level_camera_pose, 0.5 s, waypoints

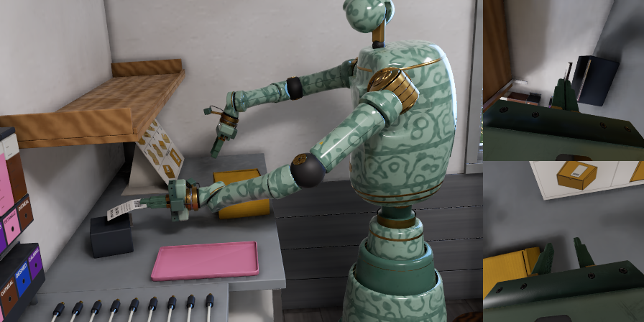R -134 523 1823, -46 89 -5, -11 0 99, 40. L -310 527 1360, -100 0 -7, 0 100 0, 0. Base. Camera 648, -2 29 96, 100 6 0
R467631706454589495489500599040 L423632590400500493500600500000 B500500500

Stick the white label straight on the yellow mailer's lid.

R467631706454589495490500599040 L424629590400500493500600500000
